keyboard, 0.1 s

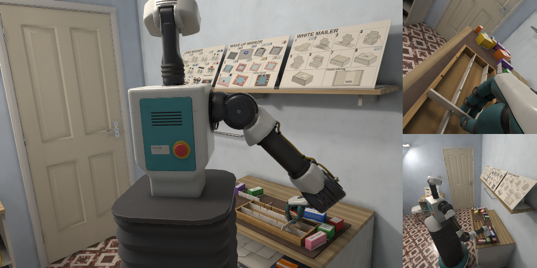R 355 640 1118, -16 97 16, -67 -22 70, 0, tips 15 40 124, 23 55 125, 6 55 126, -10 41 61, -21 40 56. Base. Camera 699, -1 21 98, 100 6 0

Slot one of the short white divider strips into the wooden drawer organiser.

> a1 f1 w2 k1 l1 x1
